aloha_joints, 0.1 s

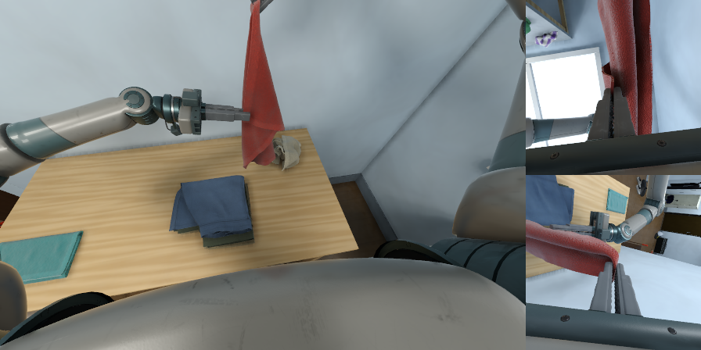R joints 108 46 -77 99 -44 65 -122, 566 -70 1426, 0 82 -57, 0 57 82, 6. L joints 76 47 -84 116 139 -25 -61, 537 -24 1198, 0 -98 -21, 100 0 0, 3. Torso joints 814. Base. Head -9 57. Camera 125 -11 1525, 53 -8 -84, -15 -99 0
[1.328, 0.818, -1.460, 2.021, 2.421, -0.435, -1.066, 0.02, 1.892, 0.804, -1.350, 1.734, -0.767, 1.133, -2.129, 0.04, 0.814, 0.000, 0.000, 0.000, -0.151, 1.001]

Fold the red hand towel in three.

[1.328, 0.818, -1.459, 2.021, 2.421, -0.436, -1.067, 0.00, 1.892, 0.804, -1.350, 1.734, -0.767, 1.133, -2.130, 0.06, 0.814, 0.000, 0.000, 0.000, -0.151, 1.000]
